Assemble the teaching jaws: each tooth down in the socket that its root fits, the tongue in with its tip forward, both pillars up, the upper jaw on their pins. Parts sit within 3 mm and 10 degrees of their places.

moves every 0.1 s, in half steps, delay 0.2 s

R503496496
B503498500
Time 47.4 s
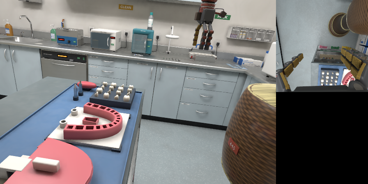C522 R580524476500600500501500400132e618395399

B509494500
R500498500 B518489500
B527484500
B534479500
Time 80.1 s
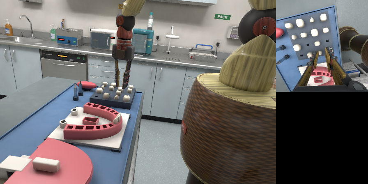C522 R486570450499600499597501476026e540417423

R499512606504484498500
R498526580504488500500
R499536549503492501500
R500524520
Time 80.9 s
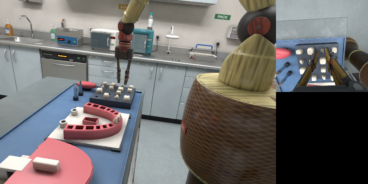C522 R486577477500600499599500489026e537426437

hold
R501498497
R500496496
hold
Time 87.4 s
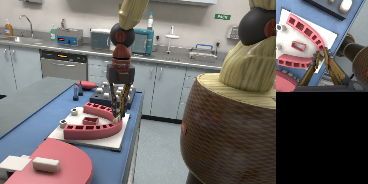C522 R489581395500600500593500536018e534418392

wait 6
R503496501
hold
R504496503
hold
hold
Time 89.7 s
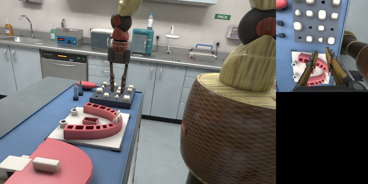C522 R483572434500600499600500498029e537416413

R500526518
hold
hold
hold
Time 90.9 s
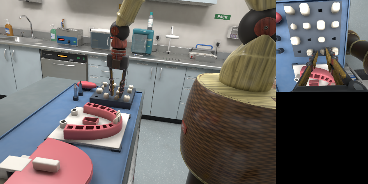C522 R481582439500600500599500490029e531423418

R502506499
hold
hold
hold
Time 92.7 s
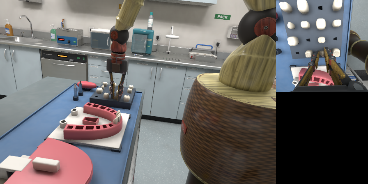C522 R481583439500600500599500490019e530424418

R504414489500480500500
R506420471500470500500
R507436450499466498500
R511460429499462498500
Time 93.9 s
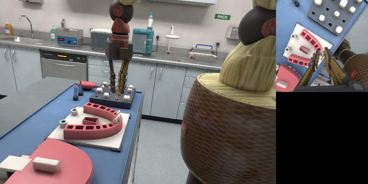C522 R485563406500600501586500550019e545408398

R504548485498488501500
R503532501
R504512503
hold
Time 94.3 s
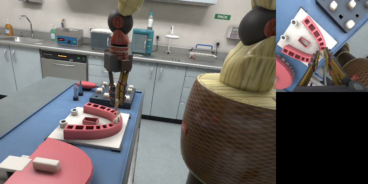C522 R486573399500600500578500563019e538413394

hold
hold
hold
R499498503
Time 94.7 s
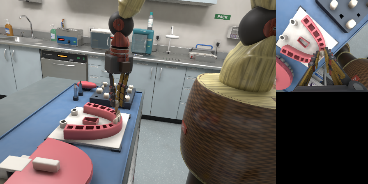C522 R486573399499600500578501562019e538413394

R500498504
hold
hold
hold
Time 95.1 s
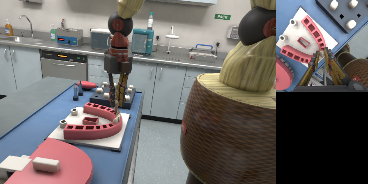C522 R486573399500600500578500562019e538413394

R504502500
R505510502
R505522502
R503530501
R503530501
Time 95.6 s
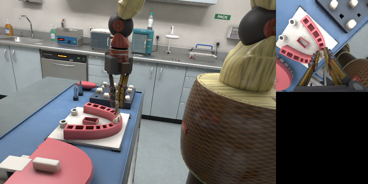C522 R486575399500600500578500562019e537415394

R501524502501500502510
R501514502
R503508501
R503502501
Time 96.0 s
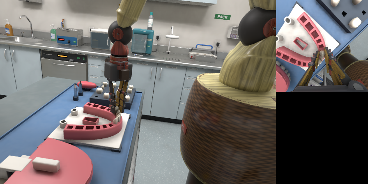C522 R486580399500600500578500562019e533418395

hold
hold
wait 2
R503472501
R499446507500504500500
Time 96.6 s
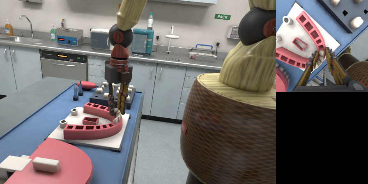C522 R486582399499600500578500562029e532419395

R487436537500514500500
R474450572499526498500
R462472597499532498500
R455488607500534500500
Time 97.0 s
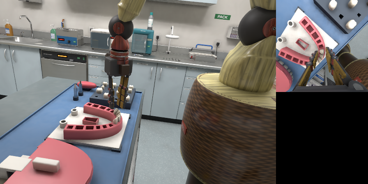C522 R485573403499600500582501557029e538413398

R456496609500534500500
R458496608500534500500
R460498607503534501500
R460498607503532501500
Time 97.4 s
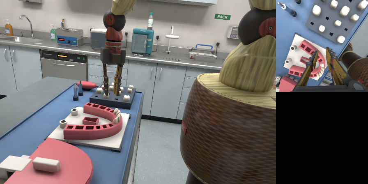C522 R477570422500600499592501539029e535416406

R459498605503532501500
R457498606503534501500
R457504606503534501500
R461512600503532501500
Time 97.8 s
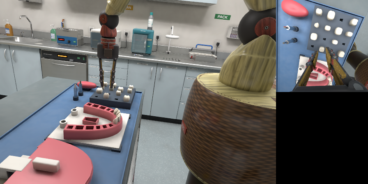C522 R467570447500600499599501514029e529423421

R471526575503526501500
R484534545503520501500
R493524519
R499506503501504502500
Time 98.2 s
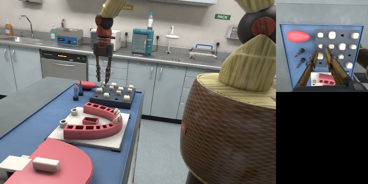C522 R460575466500600499600500493029e524432430

hold
hold
hold
hold
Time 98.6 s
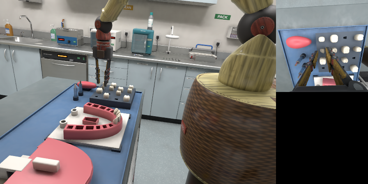C522 R459577467499600499599501489029e524433431

R501498497
R502496495
hold
hold
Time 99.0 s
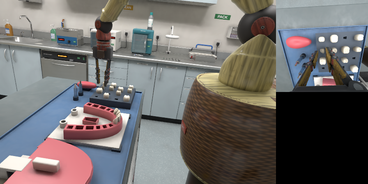C522 R459577467499600500599501489029e524433431

hold
R502510499
R504522498
R504530498
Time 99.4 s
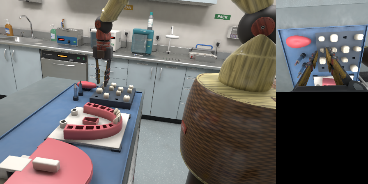C522 R459577467499600500599501489029e524433430

R502524499502500499471
R504518498
R503510496
hold
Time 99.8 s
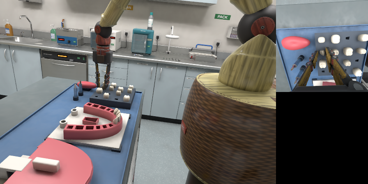C522 R459584467500600500599500490029e521437432

hold
hold
hold
hold
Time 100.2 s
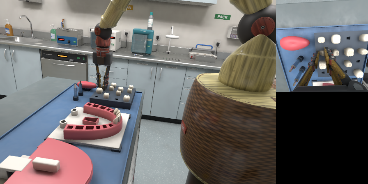C522 R459584467500600500599500490020e521437432

hold
hold
hold
R504496498
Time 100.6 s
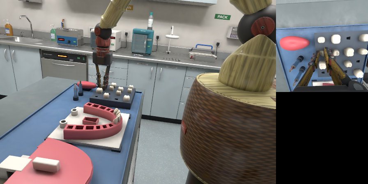C522 R459584467500600500599500489019e521437432

hold
R504496498
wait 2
R504472498
R503444496
R505412491500506500500
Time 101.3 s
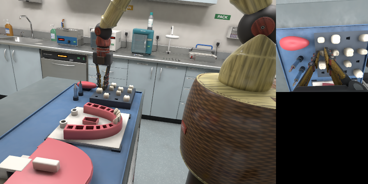C522 R460583467500600500599500489019e522436432

R509402476500514500500
R516412448500520500500
R523440418500524500500
R529470398499524498500
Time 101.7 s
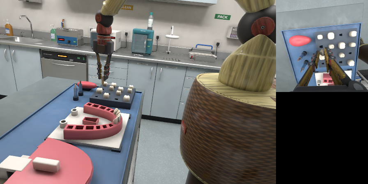C522 R461567464499600501599501483019e527427428

R530488391499524498500
R532496390497526499500
R534498389497526499500
R534496389497524499500
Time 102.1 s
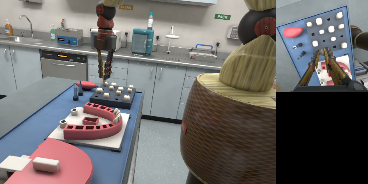C522 R467562441499600501593501464019e534417414

R536498388497524499500
R534498389498524501500
R532498390498526501500
R532498390499526498500
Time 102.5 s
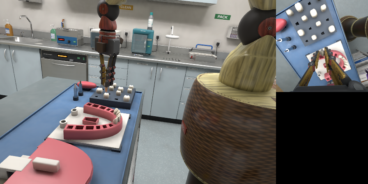C522 R472562421499600501587501450019e537413405

R532498390497524499500
R533498392497524499500
R533500392498524501500
R531514397498524501500
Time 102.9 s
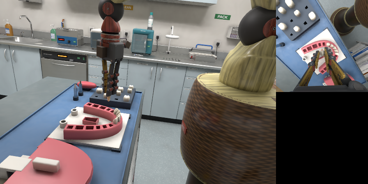C522 R479562396499600501575501434019e542409392

R529530407497522499500
R517546443497516499500
R508550479
R503534501
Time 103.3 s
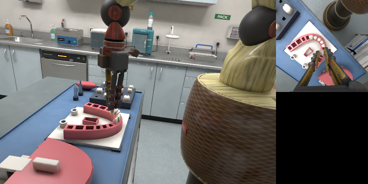C522 R484568378500600502565501424019e541411383

R502510504498502501500
hold
R504496500
hold
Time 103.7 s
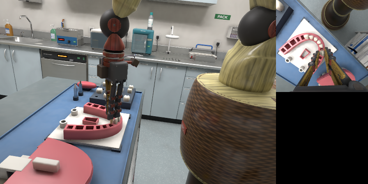C522 R484572377500600500563500423019e538413383

hold
R500498504
R499500507
hold
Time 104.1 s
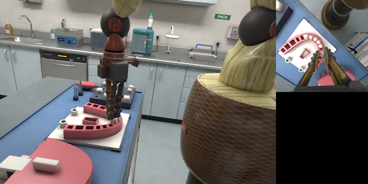C522 R484573377500600500564501423019e538414383

hold
R503496501
hold
R503498501
R501504502
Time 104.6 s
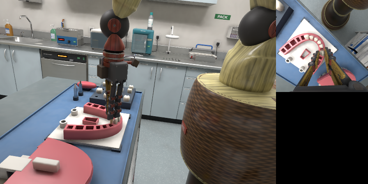C522 R484573378500600500564501423019e538414383

R501512502
R503524501
R504530503
R504528503
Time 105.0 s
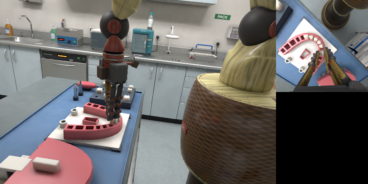C522 R484575378500600500564500423019e535416383

R501522502499498503510
R503514501
R503506501
hold
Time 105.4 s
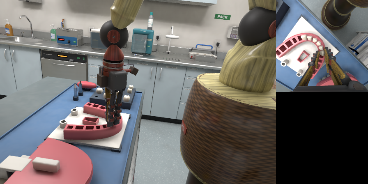C522 R484581378499600500564501423019e532419382

hold
R502498504
R502498504
hold
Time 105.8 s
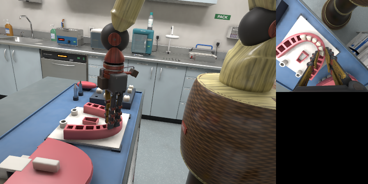C522 R484582378499600500564501423028e532419382

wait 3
R503496501
hold
R504496503
R504496503
hold
R503496501
R503478501
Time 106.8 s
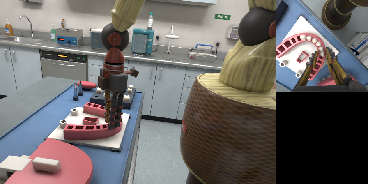C522 R484582378499600500564501423029e532419382

R502452504
R499440531500490500500
R500448571500478500504
R500468604499470498500
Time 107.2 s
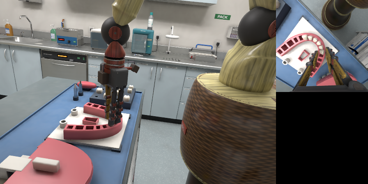C522 R484574379499600500566501425029e537414384

R500484617499466498500
R498496618502466499500
R498498618503466501500
R498498618503466501500
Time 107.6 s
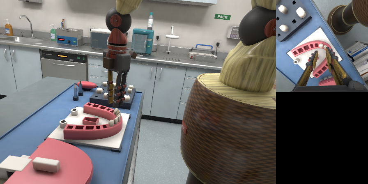C522 R484570402499600499581500442033e539412396

R500498617502466499500
R500498617502468499500
R498498618503468501500
R498502618503466501500
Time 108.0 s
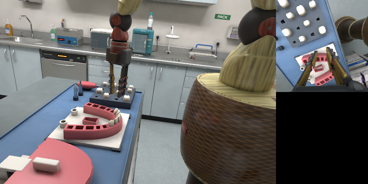C522 R484570425500600499593500462033e539414408

R499510615503466501500
R500522593503472501500
R501534564503478501500
R501530530504486498500
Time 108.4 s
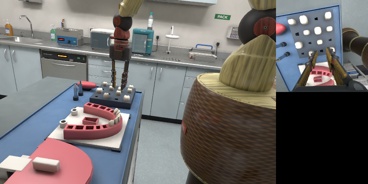C522 R483572446499600499598501482033e538417417

R502514508
R500500500
hold
hold
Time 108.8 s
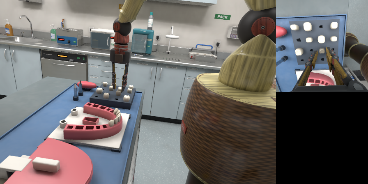C522 R483577452500600500599500490033e535422423

hold
R501498497
R500498496
hold
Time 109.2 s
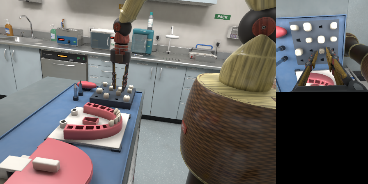C522 R483577452500600500599500490033e535422423

hold
hold
R501508497
R501520497
R503530496
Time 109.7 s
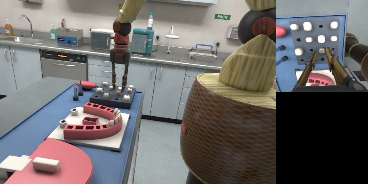C522 R483577452500600500599500490033e535422423

R501528497501500502467
R503520496
R504510498
R504502498
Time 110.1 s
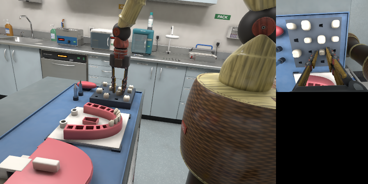C522 R483583452500600500599500490033e532426425

hold
hold
hold
hold
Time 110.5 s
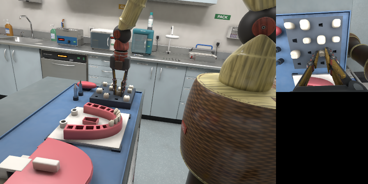C522 R483584452499600500599501490023e532426425

hold
hold
hold
R503496496
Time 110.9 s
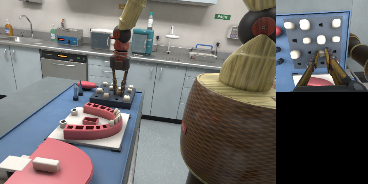C522 R483584452499600500599501490022e532426425

hold
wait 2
R502474499
R501448497500502500500
R500418491500512500500
